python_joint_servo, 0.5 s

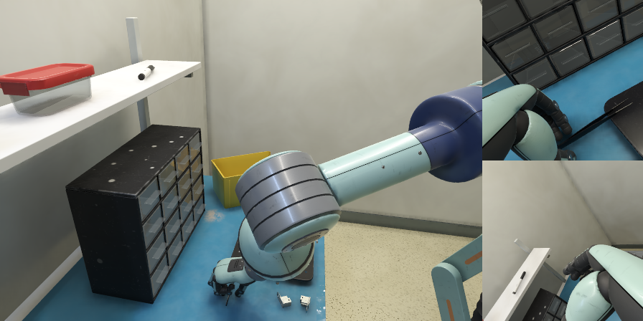R joints 117 22 -58 120 -107 90 -24, 399 84 702, 25 89 -39, 90 -36 -24, 96, tips 15 -12 123, 21 106 124, 4 106 125, -13 107 122. L joints 57 77 -112 109 -1 -53 136, 409 471 17, 17 -6 -98, -71 -70 -8, 20, tips 15 -29 125, 24 -65 125, 7 -65 125, -10 -40 66. Torso joints 483. Camera -94 768 638, 76 -49 -43, -54 -84 0
right.servo_j([2.035, 0.380, -1.019, 2.100, -1.872, 1.564, -0.422])
right.gripper.move(0.096)
right.move_thumb(0.015, -0.012, 0.123)
right.move_index(0.021, 0.106, 0.124)
right.move_middle(0.004, 0.106, 0.125)
right.move_ring(-0.013, 0.107, 0.122)
left.servo_j([0.990, 1.337, -1.957, 1.894, -0.021, -0.920, 2.377])
left.gripper.move(0.020)
left.move_thumb(0.015, -0.029, 0.125)
left.move_index(0.024, -0.065, 0.125)
left.move_middle(0.007, -0.065, 0.125)
left.move_ring(-0.010, -0.040, 0.066)
torso.move(0.483)

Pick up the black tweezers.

left.servo_j([0.992, 1.338, -1.955, 1.890, -0.018, -0.915, 2.374])
left.gripper.move(0.003)
left.move_thumb(0.015, -0.039, 0.125)
left.move_index(0.024, -0.056, 0.126)
left.move_middle(0.007, -0.056, 0.125)
